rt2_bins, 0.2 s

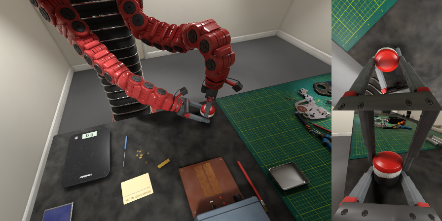R 581 392 816, 32 86 -39, 94 -35 0, 61. L 581 393 856, 0 0 -100, 81 -58 0, 61. Camera 962 133 1356, -64 12 -76, 25 97 -5

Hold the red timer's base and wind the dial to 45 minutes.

0 128 128 128 128 128 128 92 128 128 128 128 128 128 1
